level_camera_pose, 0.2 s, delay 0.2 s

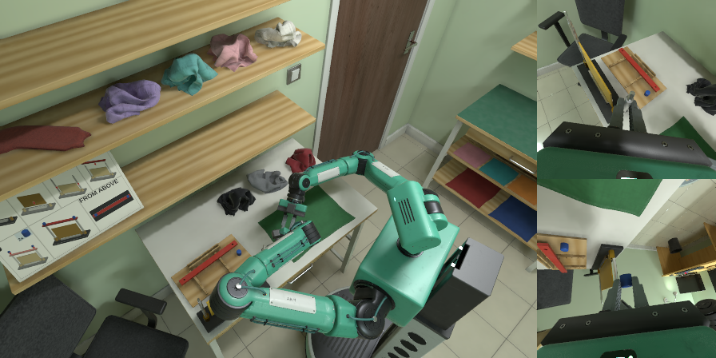R 60 1230 731, -27 57 -77, 94 0 -34, 20. L -24 1184 610, -71 70 2, 5 2 100, 10. Base. Camera 1405, -1 77 63, 100 1 0
R515807433473557423594500466020 L494796403429570502505502600010 B500500500

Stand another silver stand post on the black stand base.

R515807433473557423594500466000 L490797398430571503505502600000
